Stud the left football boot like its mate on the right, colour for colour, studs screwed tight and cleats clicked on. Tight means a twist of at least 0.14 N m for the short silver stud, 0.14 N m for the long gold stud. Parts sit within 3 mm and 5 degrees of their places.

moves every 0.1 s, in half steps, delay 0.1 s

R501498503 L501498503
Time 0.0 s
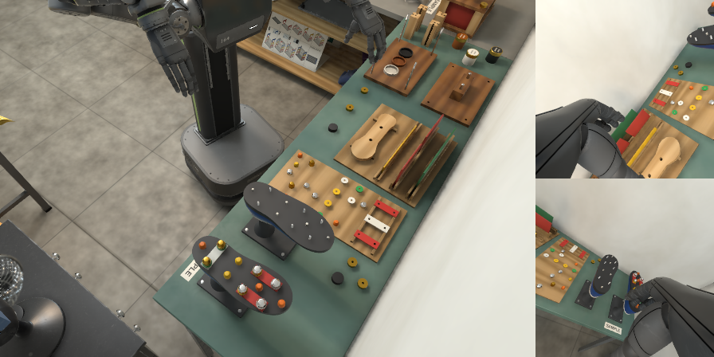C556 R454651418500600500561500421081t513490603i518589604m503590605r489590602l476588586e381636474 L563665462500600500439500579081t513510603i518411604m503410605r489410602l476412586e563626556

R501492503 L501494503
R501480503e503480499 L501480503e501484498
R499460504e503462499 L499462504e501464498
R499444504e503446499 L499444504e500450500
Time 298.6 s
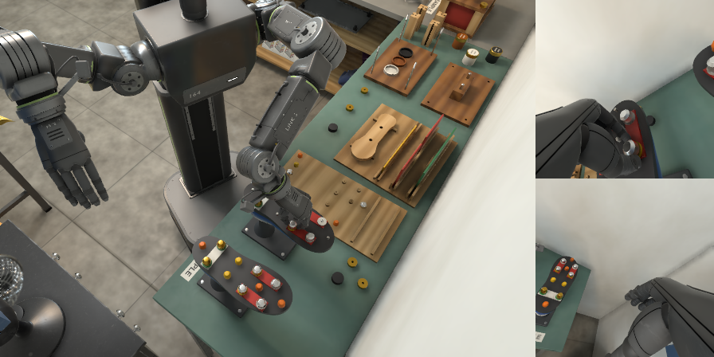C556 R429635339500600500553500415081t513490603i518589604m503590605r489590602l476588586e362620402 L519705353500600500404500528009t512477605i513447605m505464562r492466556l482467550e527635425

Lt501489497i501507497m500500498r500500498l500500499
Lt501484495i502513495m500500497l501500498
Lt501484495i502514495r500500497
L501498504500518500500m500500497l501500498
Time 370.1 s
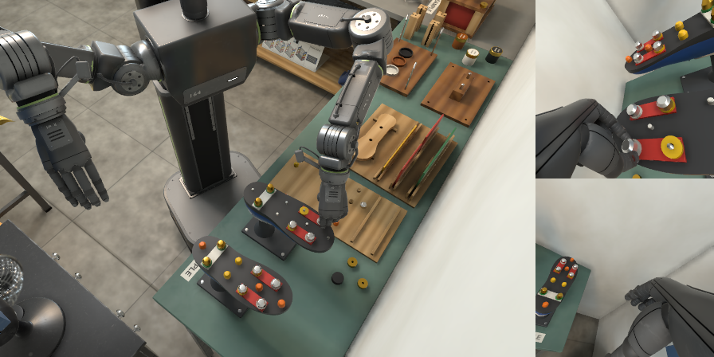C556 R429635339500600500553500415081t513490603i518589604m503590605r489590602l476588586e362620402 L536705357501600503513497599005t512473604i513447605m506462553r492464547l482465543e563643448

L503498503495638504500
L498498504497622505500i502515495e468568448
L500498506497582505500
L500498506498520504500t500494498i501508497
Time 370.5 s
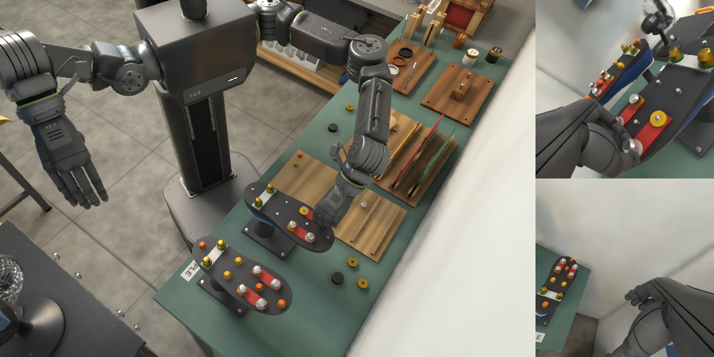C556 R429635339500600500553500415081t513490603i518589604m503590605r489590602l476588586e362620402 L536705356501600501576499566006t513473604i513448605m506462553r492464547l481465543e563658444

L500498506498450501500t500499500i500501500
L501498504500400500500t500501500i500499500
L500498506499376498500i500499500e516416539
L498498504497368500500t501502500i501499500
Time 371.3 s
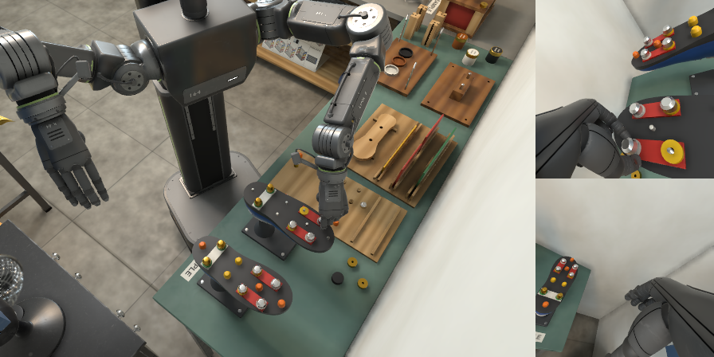C556 R429635339500600500553500415081t513490603i518589604m503590605r489590602l476588586e362620402 L536705357500600502484498599011t513477604i514444605m506462553r492464547l481465543e561640447

L501496502496356498500
L501496502497354497500t500498500m500501509r500503509l501502507e408498424
L500498503500354497500t500496501i500506501e387498421
L498498504500362497500t500496500i500508501r500501507e372498423
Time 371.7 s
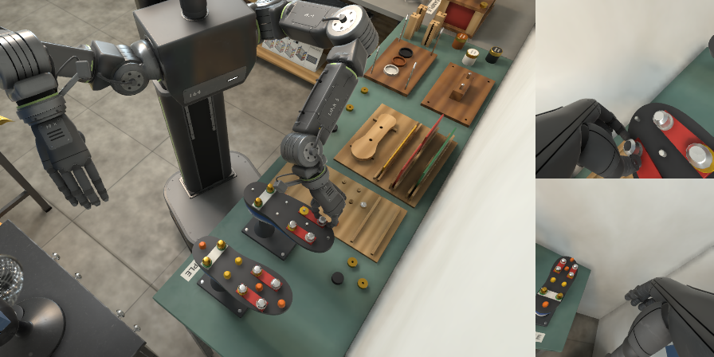C556 R429635339500600500553500415081t513490603i518589604m503590605r489590602l476588586e362620402 L537705356499600500417499555011t513477604i513444605m506463558r492466552l482467546e549635437

L495496504500400497500t501498500i500499500e396498444
L495496504500452497500t502493498i500501498m500500499r500499499
L498498504500524500500t503487496i501506496m500500497r500500497l500500498e511490509
L501498504500584500500
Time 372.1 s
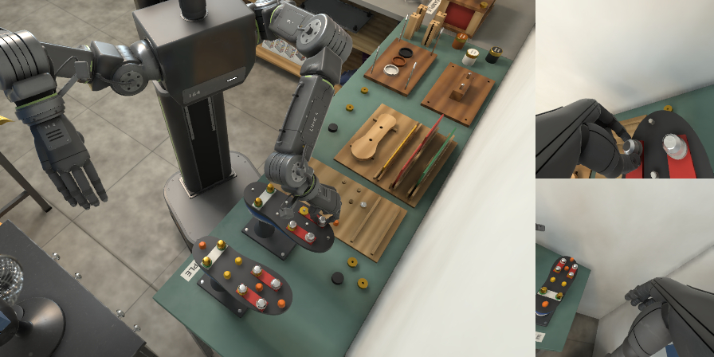C556 R429635339500600500553500415081t513490603i518589604m503590605r489590602l476588586e362620402 L536705356500600500400500509007t512475604i513447605m506463561r492466555l482467550e533634428

L501498504501622502500t501491497i501505498m500500497r500500498l501500498e605500563
L501498504500640500500t500490497i501505499m500500497r500500498l501500498
L500498503498644501500t500488496i501507498r500500498
L500496503498646501500i501508497m500500497r500500498l500500498
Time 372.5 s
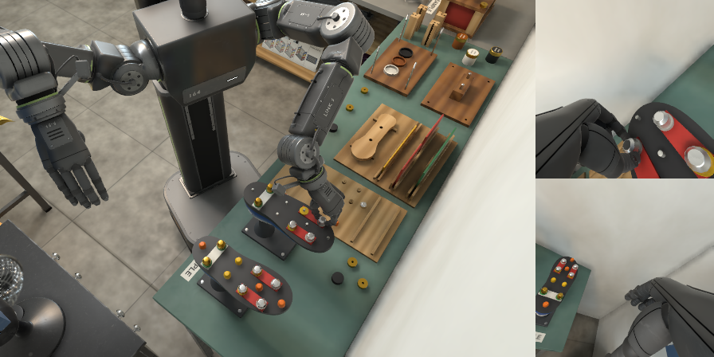C556 R429635339500600500553500415081t513490603i518589604m503590605r489590602l476588586e362620402 L536705357500600501426499568006t514474604i514448604m506463557r492466552l483467547e546633436

L500496503498642501500t499487496i501511497r500500498l500500498
L500496503498638501500m500500498r500500498
L500496503497636503500t500489497m500500498r500500498l500499498
L501496502495634504500i502513496
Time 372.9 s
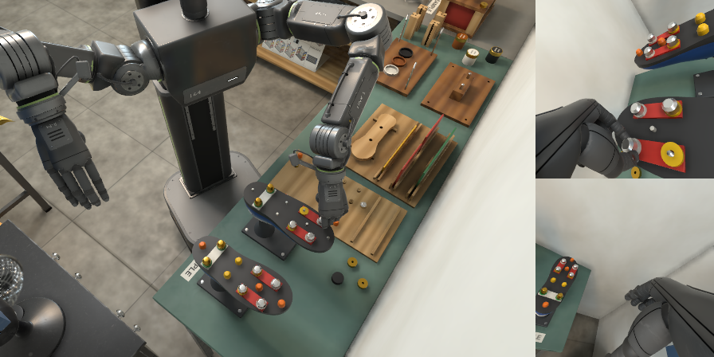C556 R429635339500600500553500415081t513490603i518589604m503590605r489590602l476588586e362620402 L536705357501600503498498600005t512472603i513446605m506463554r492466549l482467545e561639447

L501498502495636504500m500499498r499499499
L501498502495638504500
L500498503495616504500
L498498504495572504500i502512496r500499499
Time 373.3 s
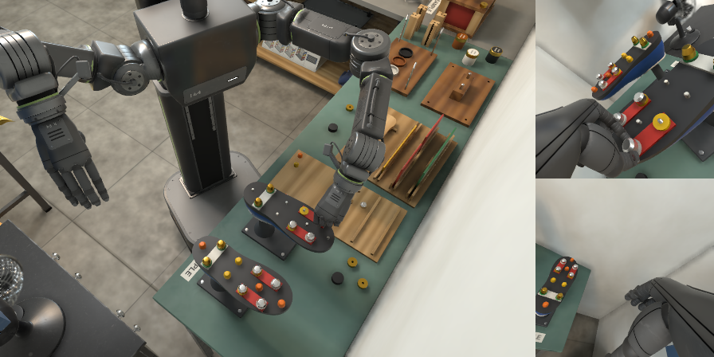C556 R429635339500600500553500415081t513490603i518589604m503590605r489590602l476588586e362620402 L536705356501600502568498574005t513473604i513447605m506462552r491466548l482466543e565656446

L498498504497506503500t500495498i501506498
L501498504499438498500t500499500i500499500r500501500e523466533
L501498504500392497500t500501500i500498500r500501501
L500498506500374500500i500498500
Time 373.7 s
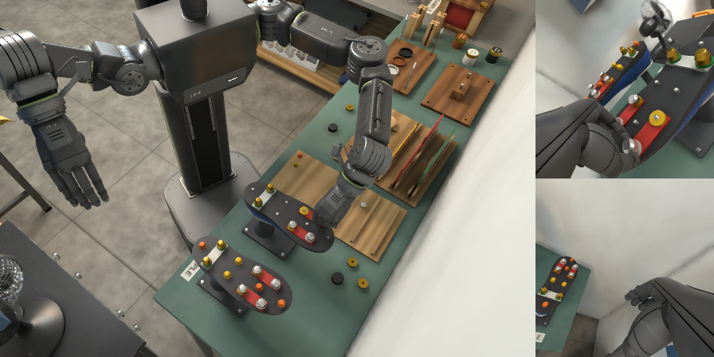C556 R429635339500600500553500415081t513490603i518589604m503590605r489590602l476588586e362620402 L536705356501600501567499574007t512474604i513446605m506462552r492466548l482466543e564659444

L498498504497370503500t501502500i500498500e488398516
L498498504497370503500
L500496503496368501500
L501496502497362500500t500503500m500501503r500500501l500500501e432436455
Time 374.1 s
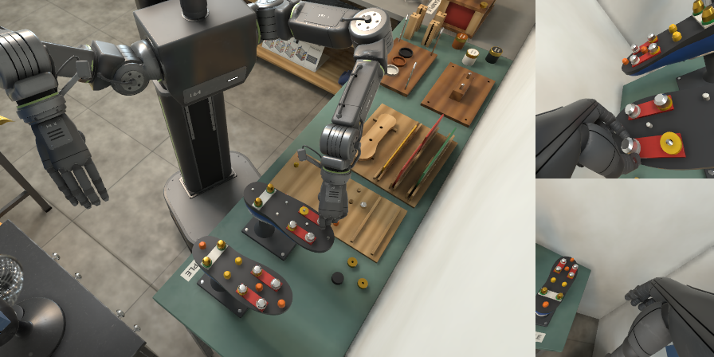C556 R429635339500600500553500415081t513490603i518589604m503590605r489590602l476588586e362620402 L536705357500600502499498600010t513476604i513443605m506462552r492466548l482466543e563643448

L503494500496358498500
L501496502497354497500r500500501l500500501
L501496502497354497500t500496500i500502500m499501508r500500506l500501506
L500498503499352496500i500507500r500500506e387504418
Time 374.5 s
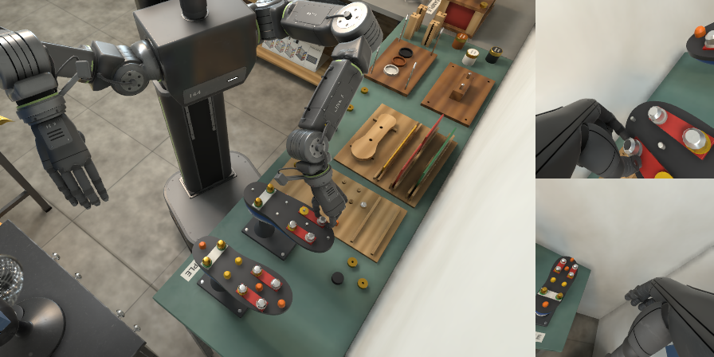C556 R429635339500600500553500415081t513490603i518589604m503590605r489590602l476588586e362620402 L536705357499600501428499569012t513478604i513443605m506463555r492466550l482466545e552635440

L497498505500368497500i501508500e374496424
L495496504500408497500i500500499
Lt502492498i500502498m500499499r500500499l501500499
Lt503487496i501507497m500500497r500500497l501500498
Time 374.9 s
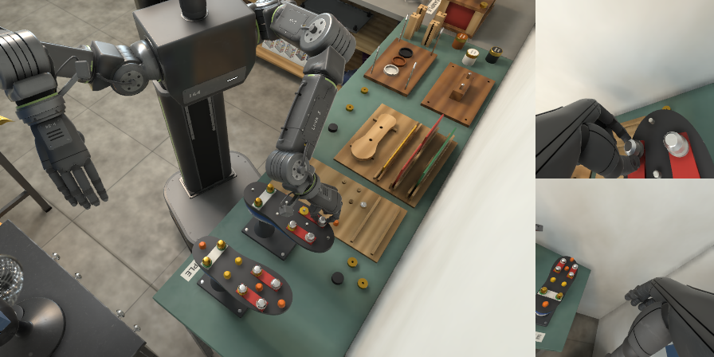C556 R429635339500600500553500415081t513490603i518589604m503590605r489590602l476588586e362620402 L536705357500600500400500509008t511476605i513448604m505464562r492466555l482467550e535635429

Lt502490497i501507498
Lm500500497r500500498l501500498
Lt502489497i501507498m500500497r500500498l500500498
L500500503501532502500t501487496i501508497r500500498l500500498
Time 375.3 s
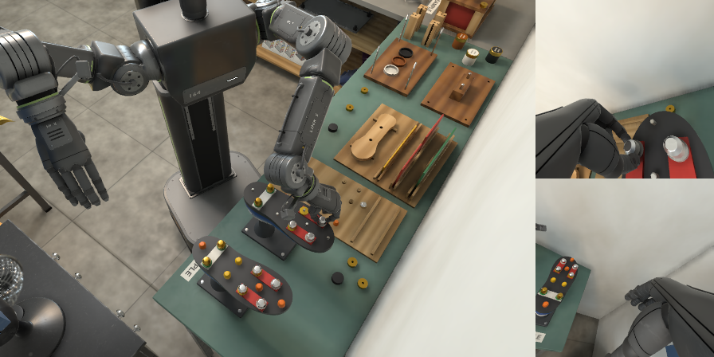C556 R429635339500600500553500415081t513490603i518589604m503590605r489590602l476588586e362620402 L536705357501600500400501504006t512475604i513449604m505463559r492466552l483467547e532635427

L500500503501578502500t501488497i501507498m500500497r500500498l500500498
L501498504501616502500t501491498i501505499r500500498e595486561
L498498504498636501500m500500498r500500498l500499498e624518573
L500498503498644501500t501490497i501507498m500500498r500499498
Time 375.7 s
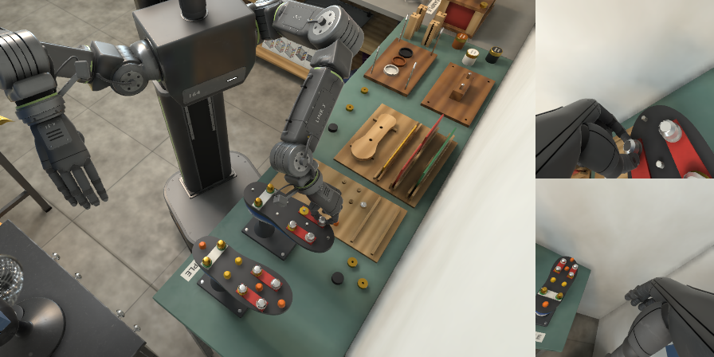C556 R429635339500600500553500415081t513490603i518589604m503590605r489590602l476588586e362620402 L536705357500600501411500546006t512474604i513448604m505463555r492466550l482467545e539632432

L500498503498646501500t500489497i501509497
L500498503498644501500t500488496i501511496m500499498r500499499l500499499
L498498504498642501500t500488496i502512496
L500498503497640503500i502513496r500499499l500499499
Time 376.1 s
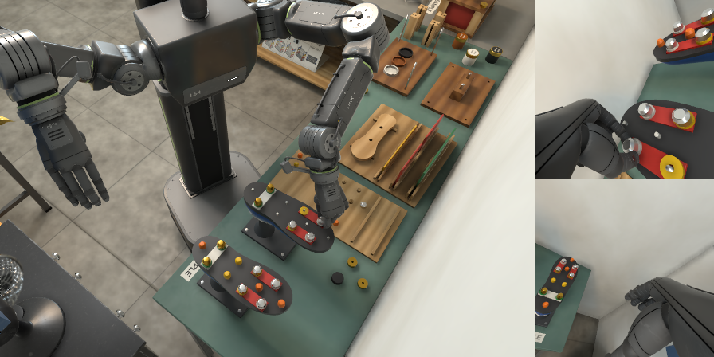C556 R429635339500600500553500415081t513490603i518589604m503590605r489590602l476588586e362620402 L536705357500600502474498596005t512473604i513447604m505463553r492465548l482465544e558638444

L501498502497636503500i502513496
L503498503495636504500t502490497i502514495
L501498502495638504500
L500498503497622505500e468568451
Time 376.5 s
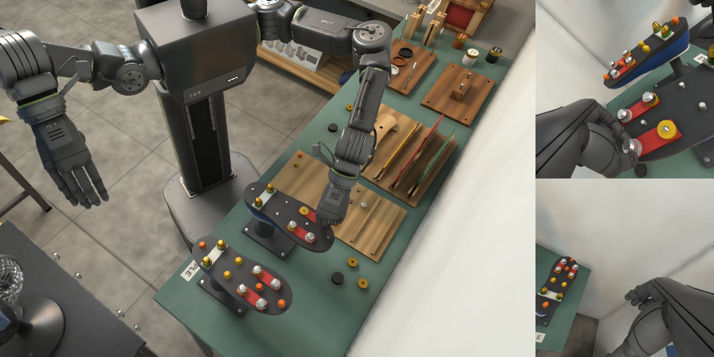C556 R429635339500600500553500415081t513490603i518589604m503590605r489590602l476588586e362620402 L536705356502600502549498587005t512472604i513447605m505462553r492464547l482465543e565651448

L498498504497582505500
L498498504497520503500t500494498i501507498
L500498506499450498500t500499500i500501500
L501498504499400498500t501500500i500499500
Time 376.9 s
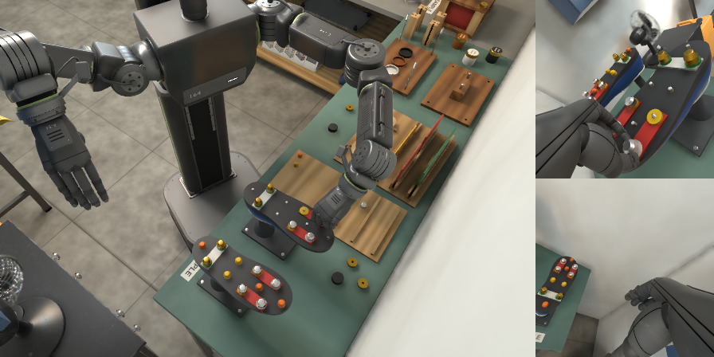C556 R429635339500600500553500415081t513490603i518589604m503590605r489590602l476588586e362620402 L536705356500600501578500562006t511474604i513448604m505462553r492464547l482465543e562660442

L500498506499376498500t501501500i500498500e516414539
L500498506496370501500t501502500i500498500
L500498503496370501500t500502500
L500498503496368501500e448410476
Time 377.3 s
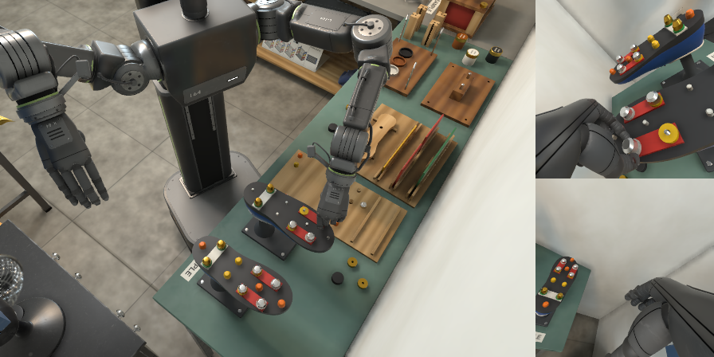C556 R429635339500600500553500415081t513490603i518589604m503590605r489590602l476588586e362620402 L536705357501600502521498598009t512475604i513444605m505462553r492464547l482465543e565648448

L500496503496364501500
L501496502496358498500
L501496502496356498500
L503494500497354497500t501498500i500498500m500501510r500502508l501502507e409500423
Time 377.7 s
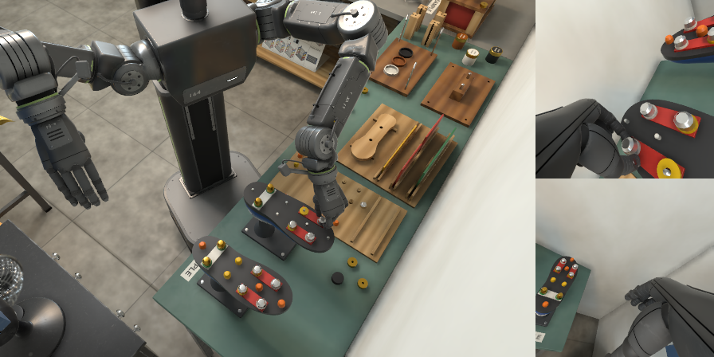C556 R429635339500600500553500415081t513490603i518589604m503590605r489590602l476588586e362620402 L536705357499600501446499584010t512476604i513444605m505462553r492464547l482465543e556636443

L500498503500354497500t501496500e388500420
L498498504500362497500t501500500e372498423
L495496504500400497500t501496499i500504500m500499502e396498444
L495496504499452498500t503490497i501510498m500500498r500499498l500500499
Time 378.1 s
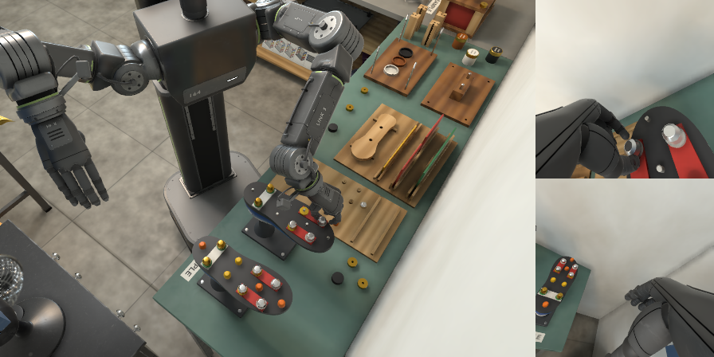C556 R429635339500600500553500415081t513490603i518589604m503590605r489590602l476588586e362620402 L537705357500600500402500520012t511477604i513442605m505464562r492467555l483467550e540635431

L498498504500524500500t503485495i502514496m500500497r500500497l500500498
L503498503500582500500t502487496e561484540
L501498504501622502500t502487496i501509497m500500497r500500498l500500498e605500563
L500498503501638502500t502486496i501508498r500500498l500500498
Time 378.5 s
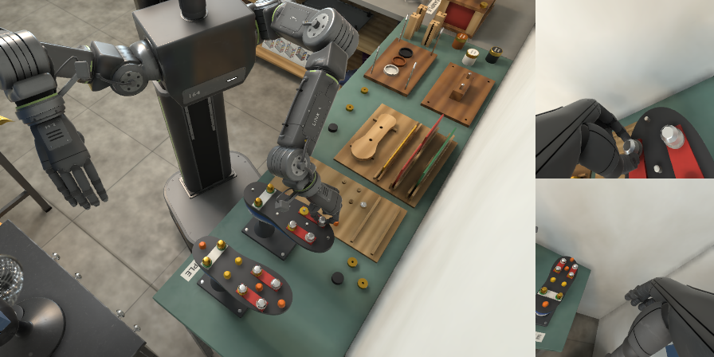C556 R429635339500600500553500415081t513490603i518589604m503590605r489590602l476588586e362620402 L536705357500600500406500534006t512474604i514449604m505464559r492466552l482467548e536632430

L500498503500644503500m500500497r500500498
L500498503498646501500r500500498l500499498
L500498503498644501500i501509497m500500497r500500498
L500498503498640501500i501510497r500500498l500499498
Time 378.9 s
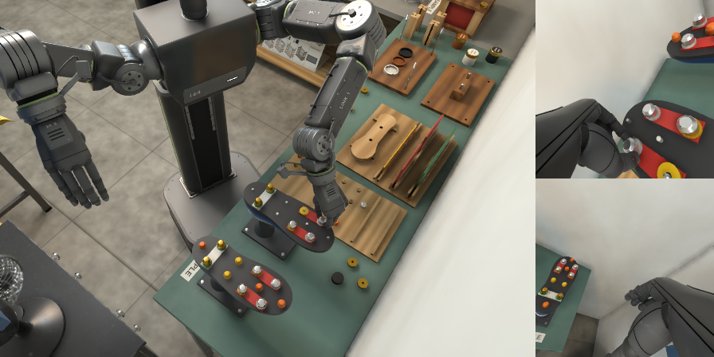C556 R429635339500600500553500415081t513490603i518589604m503590605r489590602l476588586e362620402 L536705357500600502460498591005t513473604i513447604m505463556r492466550l482466545e554635442

L498496501497636503500t500489497m500500498r499499498
L500496500495632504500
L501496502495634504500i502512496m500499499l500499499
L501498502495638504500t501488496i502513496r500499499
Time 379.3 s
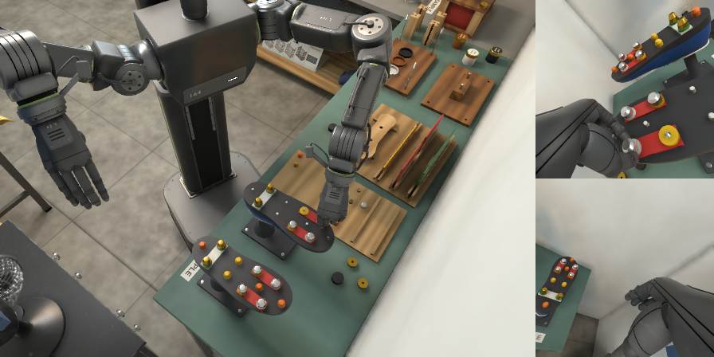C556 R429635339500600500553500415081t513490603i518589604m503590605r489590602l476588586e362620402 L536705357501600502535498594005t512472604i513447604m505463554r491466548l482465544e565647448

L498498504495616504500
L498498504495574504500
L498498504497506503500t500494498i501506498
L500498503500438500500t501500500i500499500e522470531
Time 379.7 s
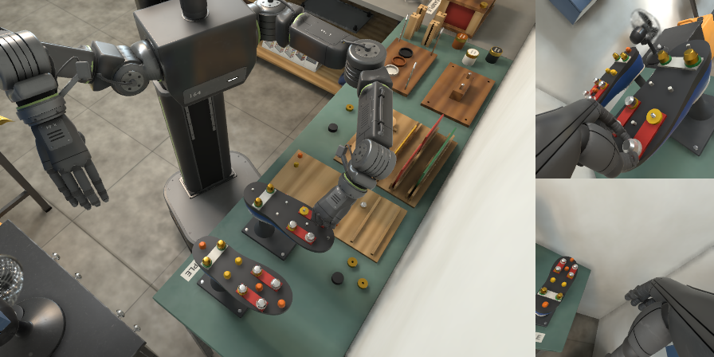C556 R429635339500600500553500415081t513490603i518589604m503590605r489590602l476588586e362620402 L536705356500600500580500559005t511473604i513447604m505463553r492465547l482465543e562660442

L501498504500392500500t501500500i500498500
L500498506499374498500t501501500i500498500e511404538
L498498504497370500500t501502500i500498500
L498498504497370503500
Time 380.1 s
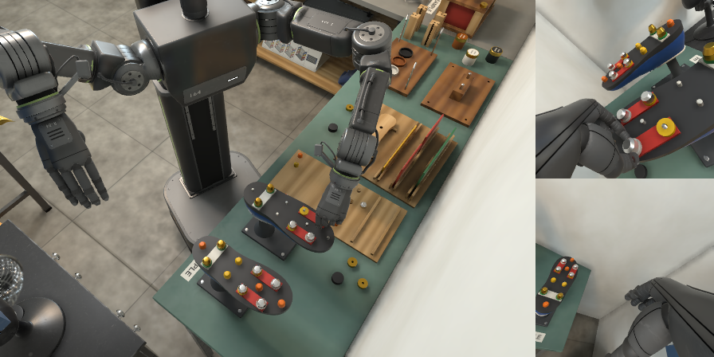C556 R429635339500600500553500415081t513490603i518589604m503590605r489590602l476588586e362620402 L536705357501600501535498594008t512474604i513444605m505463553r492465547l482465543e565652448

L500496503496368501500t500501500
L500496503496362501500t500503500m500501504r500500503l500501503e434438454
L501496502496358498500t500503500m500500505r500501503
L503496500496354498500m500501505
